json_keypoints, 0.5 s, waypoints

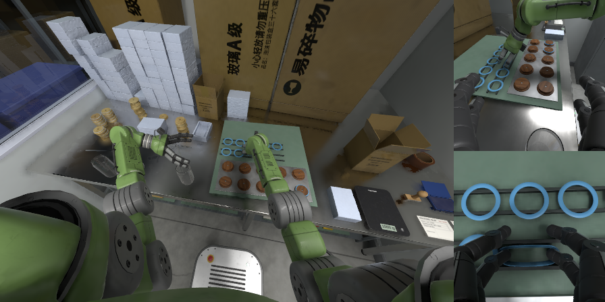R 683 -68 792, 50 0 -86, 0 -100 0, 45, tips 19 -31 146, 18 30 147, -18 31 146, -18 -34 146. L 504 240 977, 15 -90 -40, -99 -17 -1, 126, tips 19 73 146, 18 -73 147, -18 -73 147, -18 73 147. Base. Camera 108 12 1516, 61 8 -79, 13 -99 0
{"right": {"points": [622.5, -68.3, 895.8, 683.2, -35.8, 792.2, 682.9, -101.1, 792.1], "thumb": [18.8, -30.9, 146.3], "index": [18.4, 30.4, 146.6], "middle": [-18.4, 31.5, 146.2], "ring": [-18.4, -34.4, 146.2]}, "left": {"points": [485.9, 348.4, 1025.9, 432.4, 228.0, 977.1, 576.5, 252.3, 977.9], "thumb": [18.6, 73.0, 146.5], "index": [18.4, -72.9, 146.7], "middle": [-18.4, -72.8, 146.8], "ring": [-18.4, 72.9, 146.8]}, "base": [0.0, 0.0, 0.000]}

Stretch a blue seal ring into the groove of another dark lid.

{"right": {"points": [620.6, -69.2, 914.2, 680.1, -30.8, 809.9, 680.5, -108.2, 810.4], "thumb": [18.9, -37.4, 146.2], "index": [18.4, 37.2, 146.6], "middle": [-18.4, 46.8, 146.8], "ring": [-18.4, -44.8, 146.7]}, "left": {"points": [486.4, 347.9, 1026.5, 432.7, 227.9, 977.0, 576.8, 251.9, 977.8], "thumb": [18.6, 73.3, 147.0], "middle": [-18.4, -72.7, 146.9], "ring": [-18.4, 72.8, 146.8]}, "base": [0.2, -0.7, 0.000]}
